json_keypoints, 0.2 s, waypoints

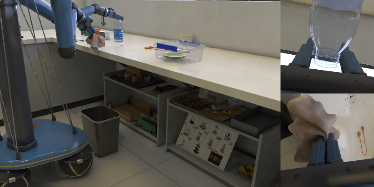R 448 -111 863, 63 -23 -75, 70 -26 67, 8. L 866 -30 936, 84 -42 -34, 44 90 0, 55. Base. Camera -976 -1330 1091, 81 49 -33, 52 -86 0
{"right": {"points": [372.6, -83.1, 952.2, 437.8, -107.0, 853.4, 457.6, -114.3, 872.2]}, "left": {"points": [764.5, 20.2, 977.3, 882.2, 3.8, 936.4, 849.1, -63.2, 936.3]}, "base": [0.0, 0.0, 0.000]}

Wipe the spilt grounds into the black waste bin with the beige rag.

{"right": {"points": [372.0, -83.0, 952.1, 439.2, -107.6, 855.0, 456.0, -113.8, 871.1]}, "left": {"points": [764.3, 20.1, 977.5, 881.4, 2.5, 936.7, 849.6, -61.9, 936.6]}, "base": [0.0, 0.2, 0.000]}
